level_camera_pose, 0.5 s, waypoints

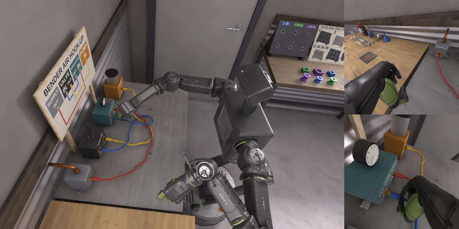R -219 992 769, -36 92 -13, 16 20 97, 0, tips 17 35 107, 19 52 109, 7 45 62, -10 43 56, -22 42 50. L 46 859 319, -33 90 28, 66 0 75, 12, tips 17 -27 107, 17 -66 108, 6 -44 74, -10 -40 66, -22 -39 60. Base. Camera 1911, 7 76 64, 100 -9 0
R445748442464592487516520597000t500500500i500500500m500500500r500500500l500500500 L512715330467590528566500575012t500500500i500500500m500500500r500500500l500500500 B500500500

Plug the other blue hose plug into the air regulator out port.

R442748443463592487517520596000t505525480i507473475l501500500 L512715330467590528565500576013l501500499
